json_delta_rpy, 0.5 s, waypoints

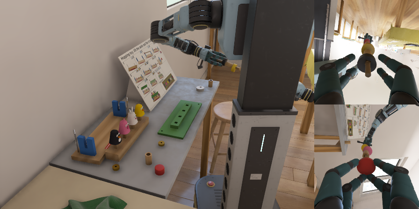R 239 -182 90, 51 83 23, -17 -17 97, 28, tips 19 -23 130, 19 21 130, -19 5 130, -19 -4 131. L 377 64 160, -50 -84 -21, 86 -47 -19, 50, tips 19 33 131, 19 -33 131, -19 -33 131, -19 33 131. Base. Camera -1001 363 631, 88 4 -47, 3 -100 -3

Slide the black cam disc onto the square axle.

{"right": {"position": {"x": 4.7, "y": -6.4, "z": 4.3}, "rotation": {"roll": 0.1, "pitch": -0.4, "yaw": -7.5}, "grip": 0.11, "thumb": {"thumb_x": -0.9, "thumb_y": 32.9, "thumb_z": -16.8}, "index": {"index_x": 8.0, "index_y": -48.0, "index_z": -39.0}, "middle": {"middle_x": 0.0, "middle_y": -42.8, "middle_z": -43.9}, "ring": {"ring_x": 0.0, "ring_y": 44.1, "ring_z": -47.1}}, "left": {"position": {"x": 31.1, "y": 46.7, "z": 6.4}, "rotation": {"roll": 4.0, "pitch": -2.9, "yaw": 0.0}, "grip": 0.36, "thumb": {"thumb_x": 0.0, "thumb_y": -5.0, "thumb_z": 0.0}, "index": {"index_x": 0.0, "index_y": 5.0, "index_z": 0.0}, "middle": {"middle_x": 0.0, "middle_y": 5.0, "middle_z": 0.0}, "ring": {"ring_x": 0.0, "ring_y": -5.0, "ring_z": 0.0}}, "base": {"forward": 0.1, "left": 0.0, "turn_left": 0.0}}
